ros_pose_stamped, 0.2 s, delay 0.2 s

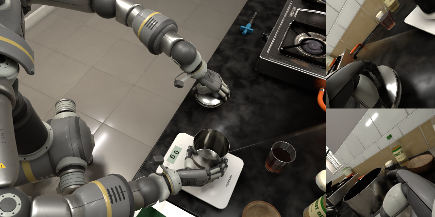R 627 -429 930, 66 72 -24, 74 -67 5, 81, tips 11 -8 103, 17 92 101, 3 92 104, -12 90 102, -24 88 85. L 727 -205 885, 6 14 -99, -83 56 3, 81, tips 13 12 102, 18 -97 98, 4 -99 100, -11 -96 99, -24 -89 85. Camera 421 -730 1623, 16 57 -81, 96 -28 -1
right_pose: {position: {x: 0.6275, y: -0.4289, z: 0.9297}, orientation: {x: -0.713, y: -0.334, z: -0.570, w: 0.235}}
right_gripper: {position: 0.0806}
right_thumb: {thumb_x: 0.0107, thumb_y: -0.0082, thumb_z: 0.1032}
right_index: {index_x: 0.0170, index_y: 0.0923, index_z: 0.1012}
right_middle: {middle_x: 0.0025, middle_y: 0.0916, middle_z: 0.1045}
right_ring: {ring_x: -0.0116, ring_y: 0.0902, ring_z: 0.1024}
right_little: {little_x: -0.0240, little_y: 0.0878, little_z: 0.0852}
left_pose: {position: {x: 0.7268, y: -0.2054, z: 0.8848}, orientation: {x: -0.467, y: 0.881, z: 0.047, w: 0.059}}
left_gripper: {position: 0.0806}
left_thumb: {thumb_x: 0.0132, thumb_y: 0.0123, thumb_z: 0.1017}
left_index: {index_x: 0.0178, index_y: -0.0971, index_z: 0.0980}
left_middle: {middle_x: 0.0038, middle_y: -0.0988, middle_z: 0.1004}
left_ring: {ring_x: -0.0109, ring_y: -0.0958, ring_z: 0.0987}
left_little: {little_x: -0.0242, little_y: -0.0888, little_z: 0.0851}

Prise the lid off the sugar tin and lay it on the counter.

right_pose: {position: {x: 0.6205, y: -0.4455, z: 0.9308}, orientation: {x: -0.712, y: -0.334, z: -0.571, w: 0.234}}
right_gripper: {position: 0.0726}
right_thumb: {thumb_x: 0.0148, thumb_y: 0.0419, thumb_z: 0.0993}
right_index: {index_x: 0.0170, index_y: 0.0763, index_z: 0.1052}
right_middle: {middle_x: 0.0035, middle_y: 0.0729, middle_z: 0.1056}
right_ring: {ring_x: -0.0104, ring_y: 0.0763, ring_z: 0.1052}
right_little: {little_x: -0.0240, little_y: 0.0879, little_z: 0.0852}
left_pose: {position: {x: 0.7265, y: -0.2048, z: 0.8478}, orientation: {x: -0.467, y: 0.881, z: 0.046, w: 0.060}}
left_thumb: {thumb_x: 0.0088, thumb_y: -0.0339, thumb_z: 0.1018}
left_index: {index_x: 0.0168, index_y: -0.0801, index_z: 0.1030}
left_middle: {middle_x: 0.0037, middle_y: -0.0841, middle_z: 0.1026}
left_ring: {ring_x: -0.0079, ring_y: -0.0840, ring_z: 0.1026}
left_little: {little_x: -0.0221, little_y: -0.0844, little_z: 0.0868}
